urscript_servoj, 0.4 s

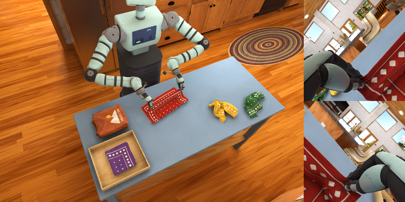R joints 51 58 -66 116 19 -63 98, 532 -149 923, 42 11 -90, 88 21 43, 0, tips 12 32 106, 18 40 105, 3 40 106. L joints 59 49 -79 124 32 -107 132, 482 121 923, 43 3 -90, -90 -6 -44, 0, tips 14 -33 105, 18 -43 106, 5 -40 106. Torso joints 280. Base. Camera 1203 -503 2098, -50 27 -82, 43 90 3
servoj([0.8845, 1.0091, -1.1472, 2.0218, 0.3290, -1.0990, 1.7106]) # right
rq_move(255) # right
set_thumb([0.012, 0.032, 0.106]) # right
set_index([0.018, 0.040, 0.105]) # right
set_middle([0.003, 0.040, 0.106]) # right
servoj([1.0380, 0.8484, -1.3830, 2.1607, 0.5562, -1.8700, 2.3122]) # left
rq_move(255) # left
set_thumb([0.014, -0.033, 0.105]) # left
set_index([0.018, -0.043, 0.106]) # left
set_middle([0.005, -0.040, 0.106]) # left
set_torso([0.280])
set_base([0.000, 0.000, 0.0000])

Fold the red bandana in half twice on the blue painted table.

servoj([0.7543, 0.9996, -1.1328, 2.0503, 0.1120, -1.0862, 1.7799]) # right
set_thumb([0.015, 0.057, 0.095]) # right
set_index([0.016, 0.027, 0.099]) # right
set_middle([0.004, 0.031, 0.102]) # right
servoj([0.9525, 0.8024, -1.4314, 2.1621, 0.4135, -1.9411, 2.3703]) # left
set_thumb([0.015, -0.057, 0.095]) # left
set_index([0.016, -0.027, 0.099]) # left
set_middle([0.004, -0.032, 0.102]) # left
